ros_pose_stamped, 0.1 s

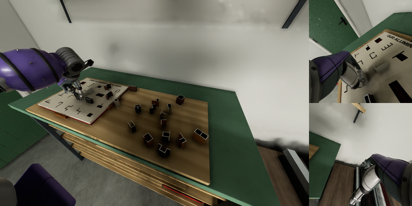R 369 -340 365, 0 0 -100, 97 -26 0, 96, tips 15 -12 123, 21 106 124, 4 106 125, -13 107 122. L 401 611 70, 2 1 -100, 14 -99 -1, 16, tips 14 -26 124, 15 -68 126, 6 -44 66, -10 -42 59. Base. Head 27 40. Camera 184 39 391, 68 35 -64, 45 -89 0
right_pose: {position: {x: 0.3694, y: -0.3398, z: 0.3651}, orientation: {x: 0.793, y: 0.609, z: 0.002, w: 0.000}}
right_gripper: {position: 0.0960}
right_thumb: {thumb_x: 0.0150, thumb_y: -0.0120, thumb_z: 0.1231}
right_index: {index_x: 0.0211, index_y: 0.1056, index_z: 0.1242}
right_middle: {middle_x: 0.0039, middle_y: 0.1063, middle_z: 0.1253}
right_ring: {ring_x: -0.0125, ring_y: 0.1067, ring_z: 0.1216}
left_pose: {position: {x: 0.4010, y: 0.6111, z: 0.0696}, orientation: {x: -0.997, y: -0.070, z: -0.008, w: 0.003}}
left_gripper: {position: 0.0155}
left_thumb: {thumb_x: 0.0136, thumb_y: -0.0256, thumb_z: 0.1244}
left_index: {index_x: 0.0147, index_y: -0.0683, index_z: 0.1256}
left_middle: {middle_x: 0.0064, middle_y: -0.0438, middle_z: 0.0660}
left_ring: {ring_x: -0.0101, ring_y: -0.0421, ring_z: 0.0588}
base: {forward: 0.0000, left: 0.0000, turn_left: 0.000}
head: {pan: 0.472, tilt: 0.699}

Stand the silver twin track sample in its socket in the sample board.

right_pose: {position: {x: 0.3693, y: -0.3397, z: 0.3653}, orientation: {x: 0.793, y: 0.609, z: 0.002, w: 0.000}}
left_pose: {position: {x: 0.4010, y: 0.6111, z: 0.0646}, orientation: {x: -0.997, y: -0.070, z: -0.009, w: 0.003}}
left_gripper: {position: 0.0005}
left_thumb: {thumb_x: 0.0138, thumb_y: -0.0325, thumb_z: 0.1227}
left_index: {index_x: 0.0162, index_y: -0.0614, index_z: 0.1245}
left_middle: {middle_x: 0.0063, middle_y: -0.0439, middle_z: 0.0660}
left_ring: {ring_x: -0.0101, ring_y: -0.0412, ring_z: 0.0593}
head: {pan: 0.471, tilt: 0.698}
